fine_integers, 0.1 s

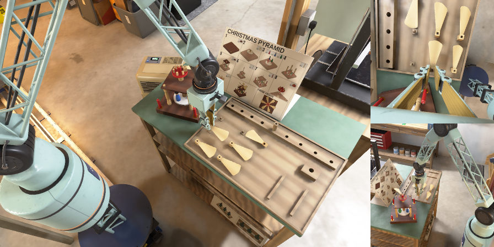R 625 -327 73, 1 0 -100, -100 2 -1, 15. Base. Camera 194 -720 903, 36 47 -81, 66 -74 -13
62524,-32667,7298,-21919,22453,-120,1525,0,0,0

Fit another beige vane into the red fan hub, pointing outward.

62658,-32041,12098,-21965,22451,-42,704,4,8,0
